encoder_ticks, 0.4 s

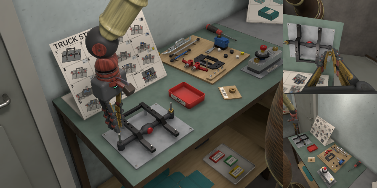R joints -52 36 28 79 0 37 37, 422 503 1002, 0 -1 -100, -26 96 -1, 15. Torso joints 415. Base. Camera -200 773 1621, 68 -40 -61, -55 -83 -7
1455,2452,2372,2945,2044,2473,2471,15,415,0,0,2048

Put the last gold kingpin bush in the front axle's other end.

1455,2465,2377,2939,2047,2457,2469,13,415,0,0,2048
